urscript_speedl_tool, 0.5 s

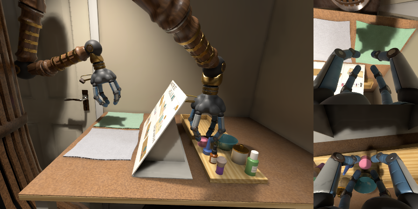R 211 286 578, -1 100 0, 78 0 63, 51, tips 0 -35 178, 36 0 179, 0 35 179, -36 0 179. L -244 214 801, 26 97 3, -75 18 64, 52, tips 0 36 179, 36 0 179, 0 -36 179, -35 0 179. Base. Camera 349, 1 27 96, 100 -4 0

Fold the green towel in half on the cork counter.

speedl(in_tool([0.049, 0.036, -0.217, 0.17, 0.12, -0.01]), a=5) # right
rq_move(188) # right
set_thumb([0.000, 0.000, 0.000]) # right
set_index([0.000, 0.000, 0.000]) # right
set_middle([0.000, 0.000, 0.000]) # right
set_ring([0.000, 0.000, 0.000]) # right
speedl(in_tool([-0.104, 0.073, 0.037, -0.08, 0.12, 0.12]), a=5) # left
rq_move(187) # left
set_thumb([0.000, 0.000, 0.000]) # left
set_index([0.000, 0.000, 0.000]) # left
set_middle([0.000, 0.000, 0.000]) # left
set_ring([0.000, 0.000, 0.000]) # left
set_base([0.000, 0.000, 0.000])
